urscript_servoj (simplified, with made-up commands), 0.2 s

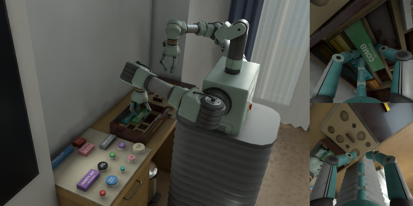R joints 108 64 -95 115 -119 119 -9, 419 -338 227, 0 0 -100, -94 -34 0, 26, tips 0 -21 147, 18 10 147, -18 10 147. L joints 97 -9 -121 76 122 -70 99, 495 -104 37, 7 0 -100, -100 1 -7, 30, tips 0 45 147, 11 -6 147, -10 -6 147. Torso joints 361. Base. Camera -150 1165 985, 34 -78 -52, -90 -42 5
right: servoj([1.8846, 1.1196, -1.6612, 2.0107, -2.0735, 2.0726, -0.1541])
right: rq_move(209)
right: set_thumb([0.000, -0.021, 0.147])
right: set_index([0.018, 0.010, 0.147])
right: set_middle([-0.018, 0.010, 0.147])
left: servoj([1.6979, -0.1545, -2.1201, 1.3222, 2.1231, -1.2264, 1.7353])
left: rq_move(201)
left: set_thumb([0.000, 0.045, 0.147])
left: set_index([0.011, -0.006, 0.147])
left: set_middle([-0.010, -0.006, 0.147])
set_torso([0.361])
set_base([0.000, 0.000, 0.0000])

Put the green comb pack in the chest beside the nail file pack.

right: rq_move(208)
right: set_thumb([0.000, -0.022, 0.147])
left: rq_move(193)
left: set_thumb([0.000, 0.050, 0.147])
left: set_index([0.012, -0.007, 0.147])
left: set_middle([-0.011, -0.007, 0.147])
set_base([0.000, 0.000, 0.0001])
